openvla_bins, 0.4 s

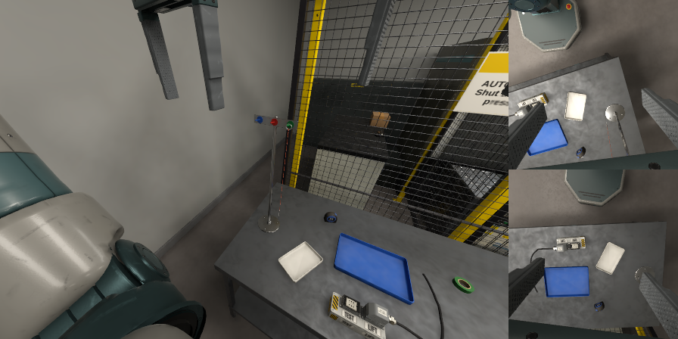R 216 -112 209, 0 84 54, -76 -35 55, 128. L -113 -130 300, 2 83 56, -77 -35 54, 128. Camera 1626, 0 -84 -54

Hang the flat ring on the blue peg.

128 128 128 128 128 128 255 172 107 182 144 128 114 218
